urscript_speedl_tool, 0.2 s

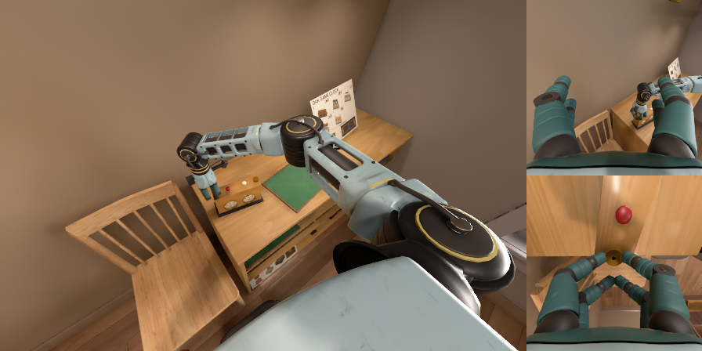R -199 542 388, 0 100 0, 59 0 -81, 18, tips 18 -17 131, 19 17 131, -19 7 127, -19 -6 127. L -375 110 132, 7 14 99, 100 1 -7, 112, tips 19 66 131, 19 -66 131, -19 -66 131, -19 66 131. Base. Head -33 48. Camera 672, 0 75 66, 100 0 0

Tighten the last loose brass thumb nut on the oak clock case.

speedl(in_tool([0.007, -0.036, 0.002, 0.02, 0.02, 2.01]), a=5) # right
rq_move(248) # right
set_thumb([0.000, 0.000, 0.000]) # right
set_index([0.000, 0.000, 0.000]) # right
set_middle([0.000, 0.000, 0.000]) # right
set_ring([0.000, 0.000, 0.000]) # right
speedl(in_tool([0.000, 0.000, 0.000, 0.00, 0.00, 0.00]), a=5) # left
rq_move(0) # left
set_thumb([0.000, 0.000, 0.000]) # left
set_index([0.000, 0.000, 0.000]) # left
set_middle([0.000, 0.000, 0.000]) # left
set_ring([0.000, 0.000, 0.000]) # left
set_base([0.000, 0.000, 0.00])
set_head([0.00, 0.00])
